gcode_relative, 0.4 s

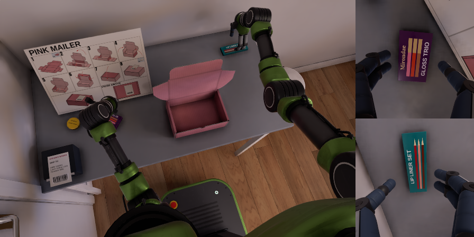R 784 -324 824, 0 0 -100, -100 -4 0, 67, tips 0 -42 146, 12 41 146, -12 41 146. L 561 326 801, 13 15 -98, 76 -65 0, 81, tips 0 50 145, 12 -48 146, -12 -49 146. Base. Camera 142 188 1770, 32 -14 -94, -27 -96 5

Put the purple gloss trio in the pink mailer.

T1 G91 G1 X0.0 Y0.0 Z0.0 A0.0 B0.0 C0.0 S66.7
T2 G91 G1 X0.9 Y1.1 Z-14.7 A0.0 B0.0 C0.0 S69.2
T2 M100 (thumb) 0.0 -6.9 0.0
T2 M100 (index) 0.0 7.2 0.0
T2 M100 (middle) 0.0 7.2 0.0
